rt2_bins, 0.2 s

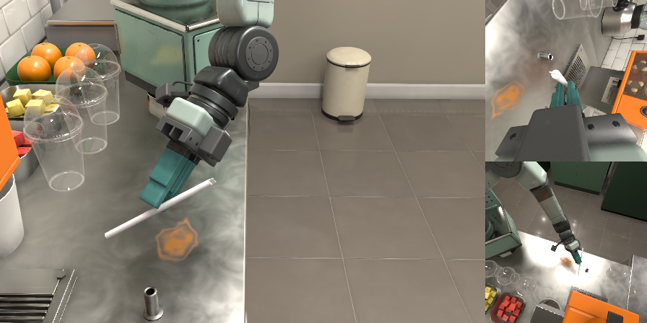R 363 387 140, 76 7 -64, 63 16 76, 8. Camera 636 826 534, -58 -60 -56, -72 70 0

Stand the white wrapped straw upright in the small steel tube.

0 134 131 133 155 137 124 231
